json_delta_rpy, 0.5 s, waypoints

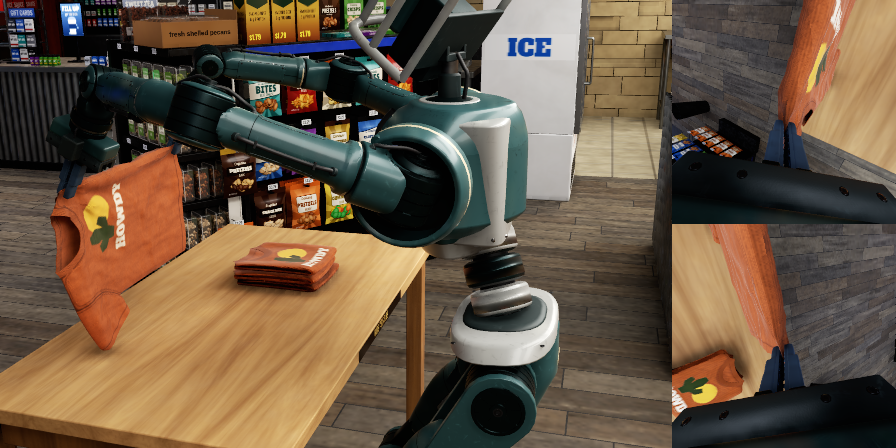R 670 -203 346, 47 0 -88, 88 1 47, 4. L 671 178 347, 47 -1 -88, -88 1 -47, 4. Base. Camera -203 1334 688, 30 -91 -29, -95 -30 -2

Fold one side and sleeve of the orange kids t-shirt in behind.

{"right": {"position": {"x": -52.7, "y": 1.8, "z": -32.9}, "rotation": {"roll": 0.3, "pitch": 0.6, "yaw": 0.0}, "grip": 0.00}, "left": {"position": {"x": -51.6, "y": 2.9, "z": -32.3}, "rotation": {"roll": -0.3, "pitch": 0.6, "yaw": 0.0}, "grip": 0.00}}
